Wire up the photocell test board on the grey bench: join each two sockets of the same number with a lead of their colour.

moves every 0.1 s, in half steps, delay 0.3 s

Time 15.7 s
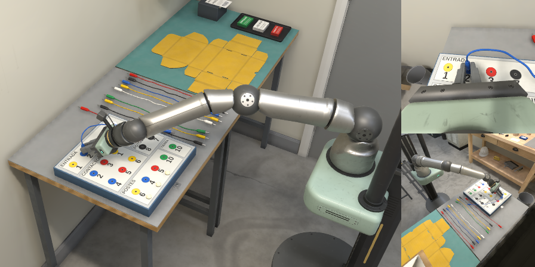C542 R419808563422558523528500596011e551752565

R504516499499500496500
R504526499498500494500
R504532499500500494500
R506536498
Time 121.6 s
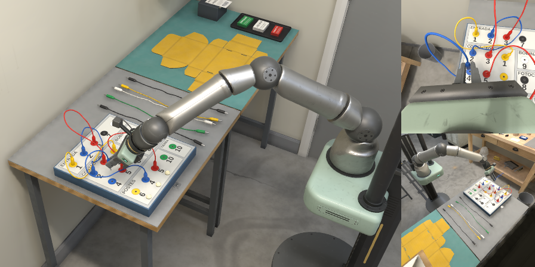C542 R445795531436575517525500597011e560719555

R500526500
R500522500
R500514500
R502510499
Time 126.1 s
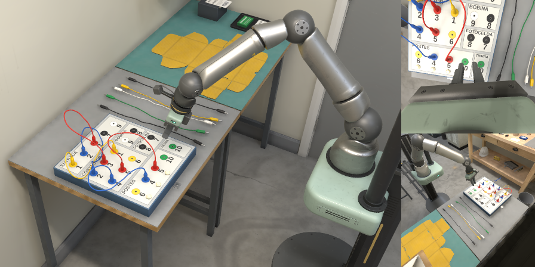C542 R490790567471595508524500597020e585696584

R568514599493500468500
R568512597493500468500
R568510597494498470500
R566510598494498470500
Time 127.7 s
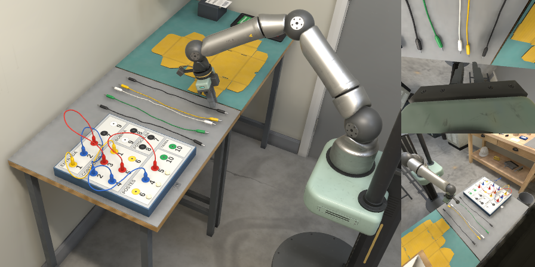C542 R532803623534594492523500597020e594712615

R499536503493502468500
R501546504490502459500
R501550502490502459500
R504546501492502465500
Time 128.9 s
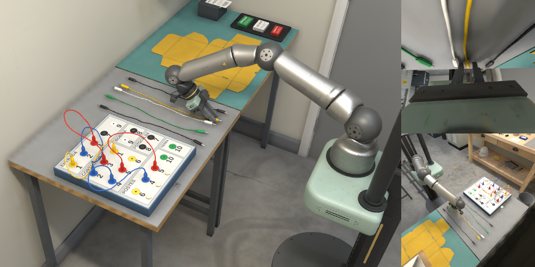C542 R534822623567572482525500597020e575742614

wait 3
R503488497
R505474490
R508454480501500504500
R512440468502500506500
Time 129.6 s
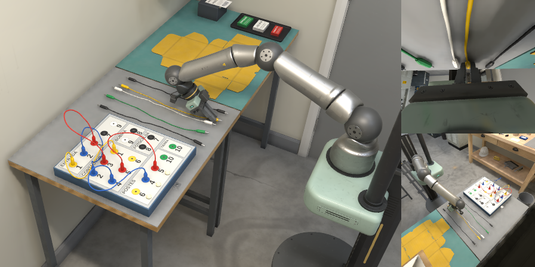C542 R534822623567572482525500597011e575742614

R522436454503500514500
R528440440505500520500
R533438429504500524500
R534436422505498528500
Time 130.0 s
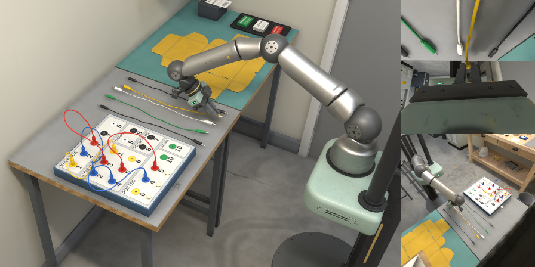C542 R536813619566574483525500597011e578732614

R536434420506498530500
R537432417506500530500
R537432417505500528500
R535432418505498528500e590418449
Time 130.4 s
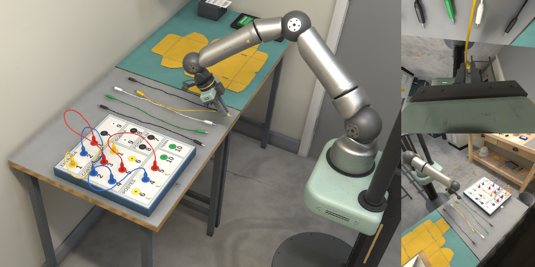C542 R543799604552585488524500597011e593708610

R534434421505498528500e596438465
R533436425505500528500e594452472
R526444434504500524500e580466481
R516456448502500518500e557482493
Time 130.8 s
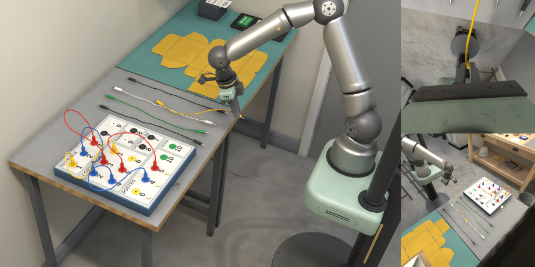C542 R550786588534594492523500597011e612686598

R489474463501498515500e521502512
R460488476502498512500e483520529
R425502484502498512500e445532536
R398510487503498514500e422536525
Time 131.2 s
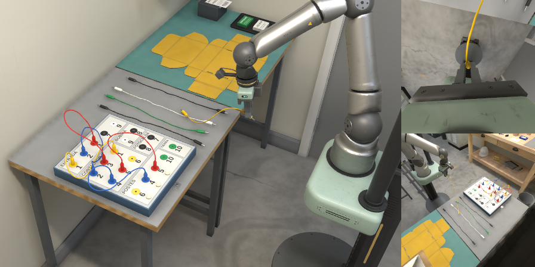C542 R557773571514599497523500597011e629678593

R385514487503498514500
R381514486503498514500
R380514489503498516500
R378514490503498516500
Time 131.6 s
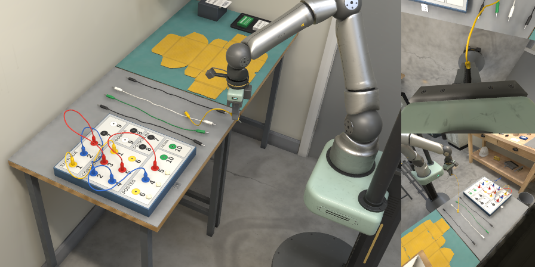C542 R542772567505600499521500598011e619684599

R378514490503498516500
R380516489503498516500
R379514487503496516500
R378514490503496516500
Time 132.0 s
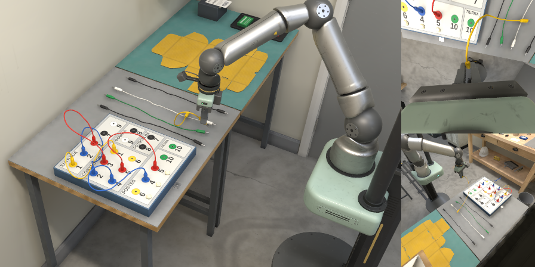C542 R516775564495600501519500598011e599693599

R378514490503498516500
R380514489503498516500
R384514489503498516500
R393514491501498516500
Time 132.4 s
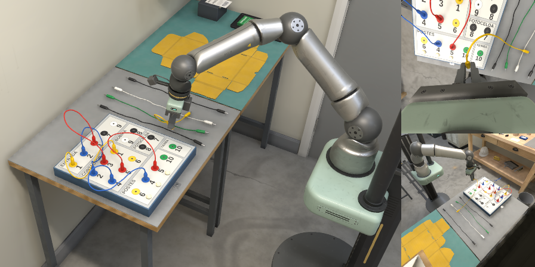C542 R489779561484599503517500599011e581705593

R420520494503498520500
R448528497505498526500
R477536502505500532500
R499544503506500536500
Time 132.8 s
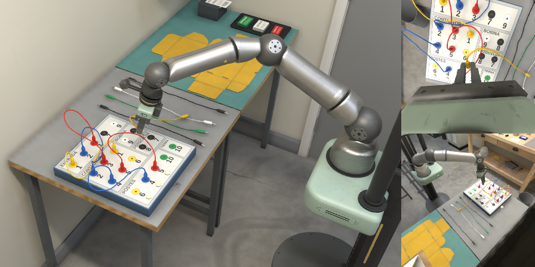C542 R465782559474597504516500599011e566719583

R509546501507500538500
R510546499504500537500
R510540499504498530500
R508532499502498525500e507470466
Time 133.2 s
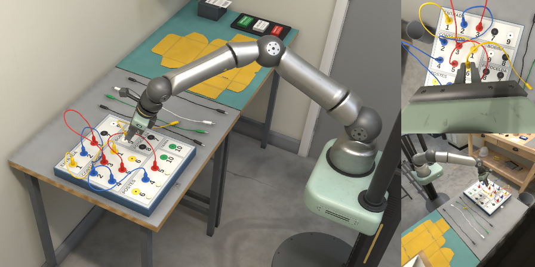C542 R458790558453588508516500599011e568717585

R506528498502500518500e500484470
R504526499502502512500
R503526501500502506500
R501526502
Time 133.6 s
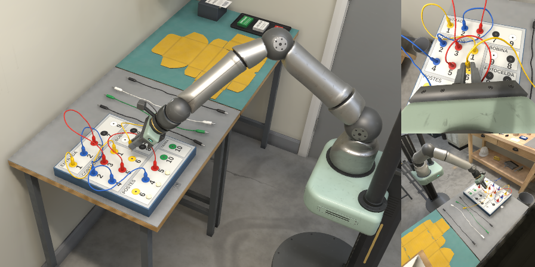C542 R460799558434574510515500599011e571709581

R498524501501500502500
R498520501
R500514500
R500508500
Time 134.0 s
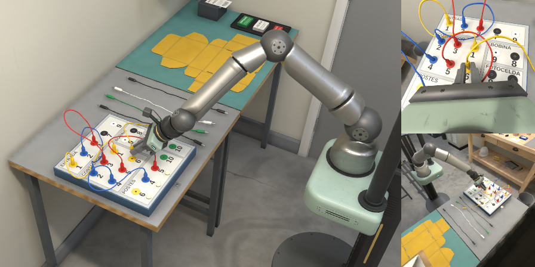C542 R461805558430570511515500599011e570710579

R502506499
hold
hold
hold
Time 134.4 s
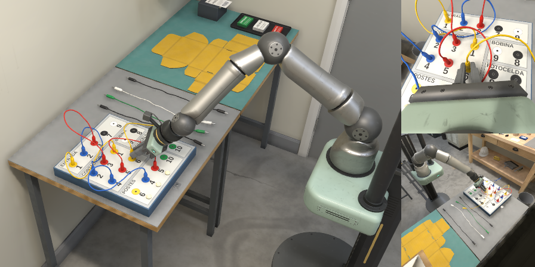C542 R460808558429569511515500599011e569712580

R502514499499500496500
R504524499498500494500
R506530498
R506530498
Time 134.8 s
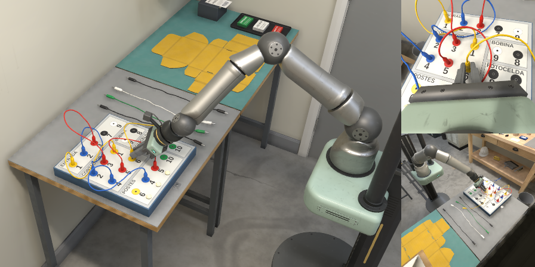C542 R460808558429569511515500599011e569713580

R506530498
hold
hold
hold
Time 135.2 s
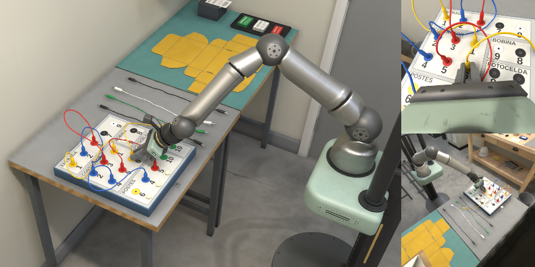C542 R461811558429569511515500599011e568714580

hold
R502510499499500496500
R500500500499500498500
R500498500
hold
R499496498
hold
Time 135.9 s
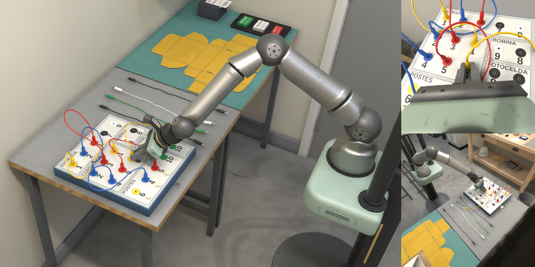C542 R460811558429569511515500599011e568714580

hold
R500500500
hold
hold
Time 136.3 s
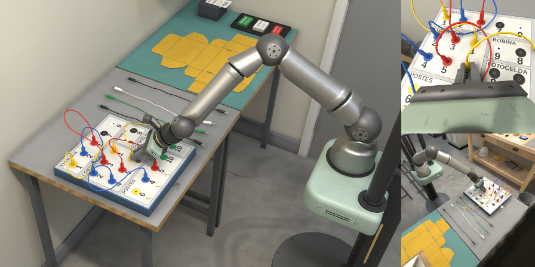C542 R460811558429570511515500599011e568714580

hold
R500500500500500500510
R500500500500500500509
hold
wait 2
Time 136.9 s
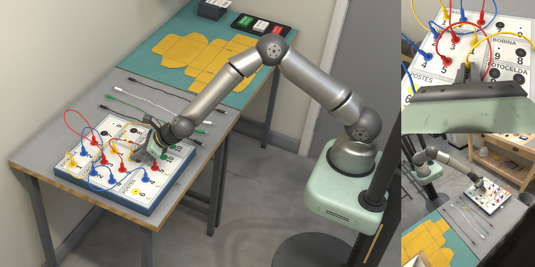C542 R460811558429570511515500599013e568714580

R506494500
R514484497
R526468495
R540456494
R549436494501498496500
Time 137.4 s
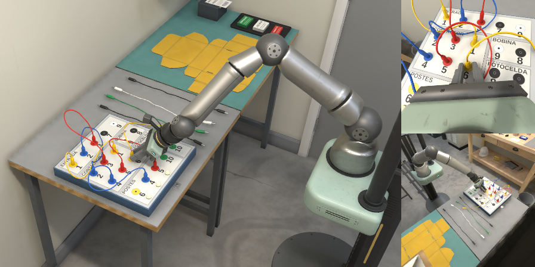C542 R461810558429570511515500599020e568714580

R552422490499496492500
R548422498499496490500
R543434508497494486500
R531462521497492480500
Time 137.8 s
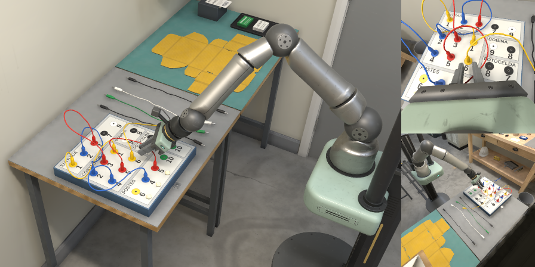C542 R469800557430570511515500599020e576703579

R519488538498490475500
R513504557500488468500
R514510569500484462500
R518514583499482456500
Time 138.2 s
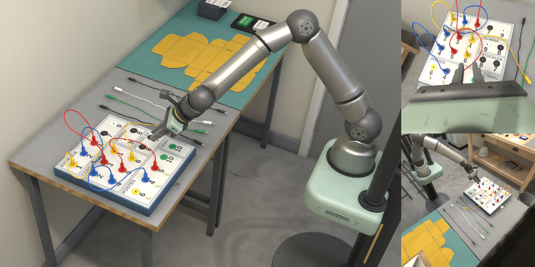C542 R478786558437577507510500599020e587692580

R521516597499480449500
R523514602503478448500
R525514602505478447500
R525512595508480451500
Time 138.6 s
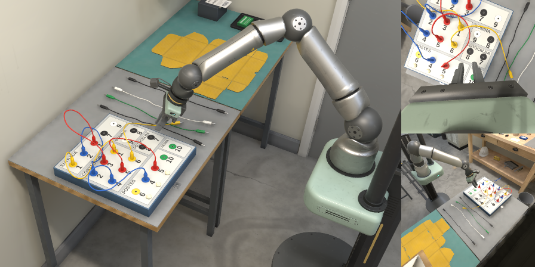C542 R481788571457590501501499600020e586703598

R521512592510480454500
R518510583511482458500
R516508575510484463500
R516516558511488471500
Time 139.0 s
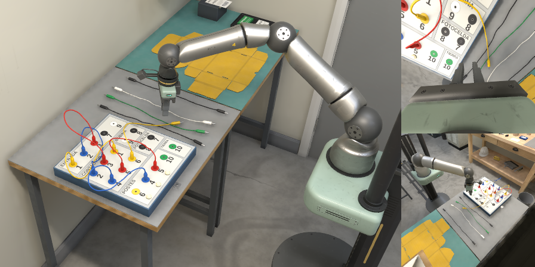C542 R487791595498600499484500599020e577719603

R517526543511490477500
R516528526507494485500
R510524511504496492500
R506514506503498497500
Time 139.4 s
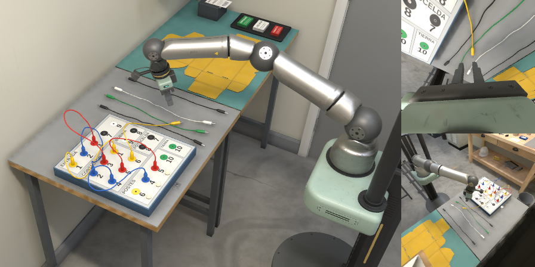C542 R491793611525597506472501596020e566733597

R501508502
R500504500
hold
hold
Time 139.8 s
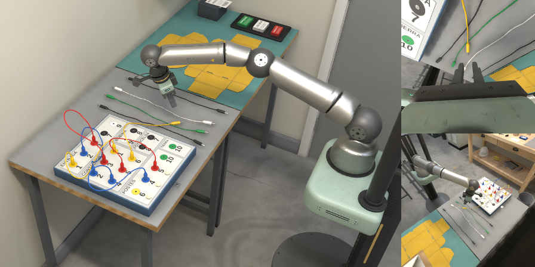C542 R494798615532594510469501595020e564737596

hold
R501510502
R503526501501502497500
R505548502502506493500
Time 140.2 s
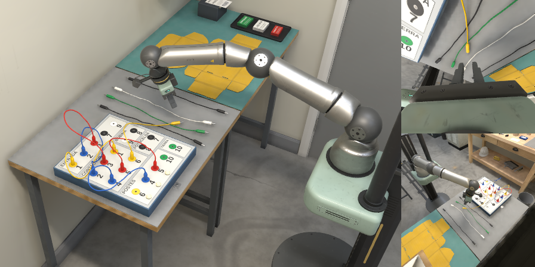C542 R494799615533594510469500595020e564737596

R507564502502508493500
R510568503502506493500
R510564503502504495500
R506554500501502497500
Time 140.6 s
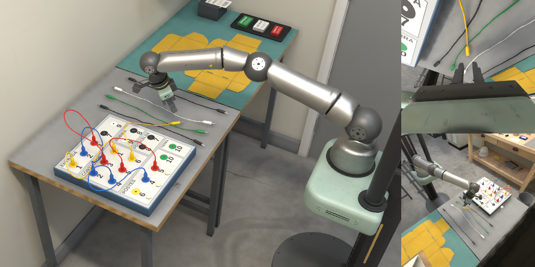C542 R494806615536593510472500596020e563741596

R507540502
R505526502
R503514501500502500500
R502506499
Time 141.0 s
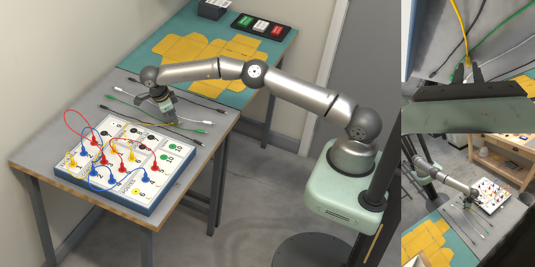C542 R496819616539591510474500597020e561749597

R500504500
hold
hold
R500502500500498500480
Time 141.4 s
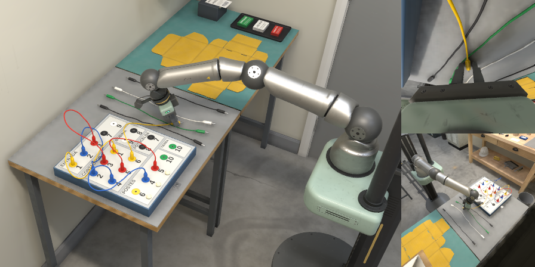C542 R497822616539592510475500597020e562750597

hold
hold
hold
hold
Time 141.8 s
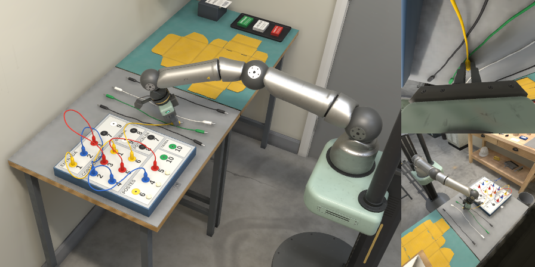C542 R497822616539591510475500597011e562750597

R501504502
hold
hold
hold
R499490496501502502500
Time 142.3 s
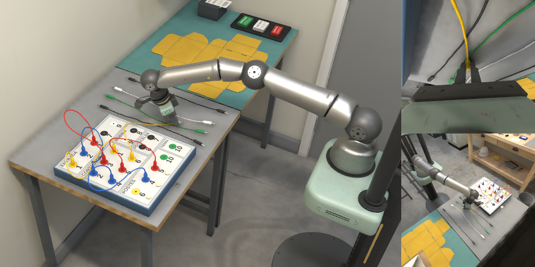C542 R497822616539591510474500597011e562750597

R496474489499502504500
R493450473499504509500
R487432456496508514500
R480426435495512521500
